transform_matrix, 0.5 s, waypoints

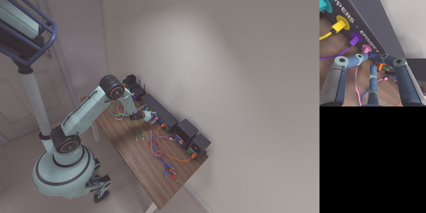R 606 -61 898, 80 -17 -58, 11 -90 41, 21, tips 0 -21 146, 10 7 143, -18 12 147. Base. Camera -31 -554 1889, 56 41 -72, 72 -67 18
matrix: 0.593 0.113 0.797 0.606 0.395 -0.904 -0.166 -0.061 0.702 0.413 -0.580 0.898; gripper: 0.021; thumb: 0.000 -0.021 0.146; index: 0.010 0.007 0.143; middle: -0.018 0.012 0.147
base: 0.000 0.000 0.000

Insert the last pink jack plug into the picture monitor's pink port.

matrix: 0.762 -0.342 0.550 0.595 -0.038 -0.871 -0.490 -0.216 0.647 0.353 -0.677 0.894; gripper: 0.029; thumb: 0.000 -0.022 0.146; index: 0.019 0.011 0.146; middle: -0.020 0.011 0.147
